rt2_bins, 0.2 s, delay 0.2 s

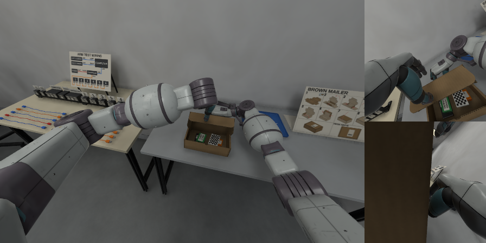R 875 10 69, 4 47 -88, 8 88 47, 0, tips 21 46 153, 31 65 155, 6 64 155. L 745 21 256, 25 0 -97, -97 1 -25, 65, tips 22 -15 154, 30 -100 155, 6 -100 155. Base. Camera 205 19 654, 73 18 -66, 24 -97 0

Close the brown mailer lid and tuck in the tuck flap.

0 128 128 128 128 128 128 254 130 136 125 127 121 125 128 125 126 119 128 113 128 128 128 116 128 128 128 128 128 128 128 128 128 128 128 128
